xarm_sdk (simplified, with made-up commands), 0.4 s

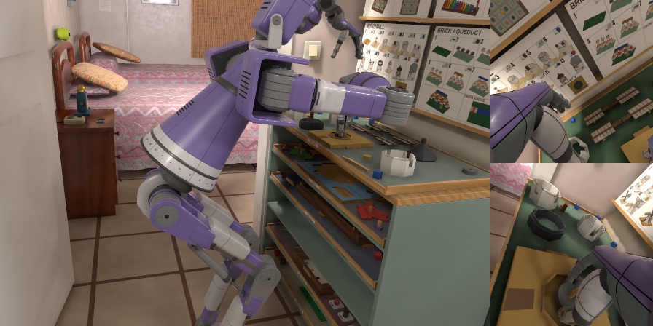R 487 128 845, 1 -2 -100, 51 86 -1, 35, tips 15 21 124, 24 71 125, 6 71 125, -10 42 56. L 544 250 1114, 0 0 -100, -100 0 0, 96, tips 15 12 123, 21 -106 124, 4 -106 125, -13 -107 122. Base. Camera -306 -1131 1235, 30 89 -35, 95 -30 5
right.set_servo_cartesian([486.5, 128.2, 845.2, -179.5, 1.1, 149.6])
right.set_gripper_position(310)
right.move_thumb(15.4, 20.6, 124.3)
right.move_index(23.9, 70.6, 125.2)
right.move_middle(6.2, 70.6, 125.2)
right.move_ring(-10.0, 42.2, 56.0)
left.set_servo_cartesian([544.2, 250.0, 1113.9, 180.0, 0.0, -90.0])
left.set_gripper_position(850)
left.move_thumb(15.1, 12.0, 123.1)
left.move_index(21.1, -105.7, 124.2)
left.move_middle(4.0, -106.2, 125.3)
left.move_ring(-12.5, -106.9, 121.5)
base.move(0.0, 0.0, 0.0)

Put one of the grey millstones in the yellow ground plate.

right.set_servo_cartesian([486.3, 128.4, 844.7, -179.6, 1.1, 149.6])
right.set_gripper_position(300)
right.move_thumb(15.4, 19.6, 124.3)
right.move_index(23.9, 70.5, 125.2)
right.move_ring(-10.0, 42.2, 55.9)
left.set_servo_cartesian([544.1, 250.0, 1114.0, 180.0, 0.0, -90.0])
